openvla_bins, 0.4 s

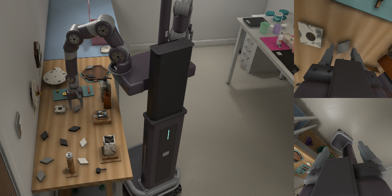R 238 -383 2112, -4 76 64, 97 18 -15, 94. L -435 46 1933, -3 76 64, 94 -20 28, 56. Base. Camera 1336, 5 -76 -64

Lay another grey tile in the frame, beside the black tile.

128 128 128 128 128 128 255 127 135 135 128 128 128 151 128 128 128
